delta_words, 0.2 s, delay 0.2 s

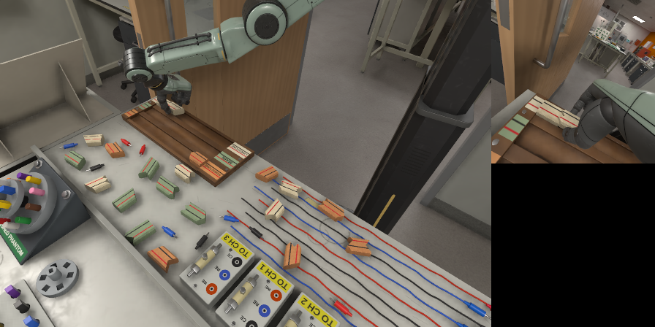R -228 602 850, -12 99 12, 65 -2 76, 16, tips 20 32 148, 20 80 150, 8 54 76, -13 52 68. Base. Camera 637, 2 72 70, 100 -3 0

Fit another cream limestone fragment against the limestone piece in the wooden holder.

R left 2 down 2 away 1 tipaway 0 open 1t500499500i500501500m500500500r500500500 B500500500
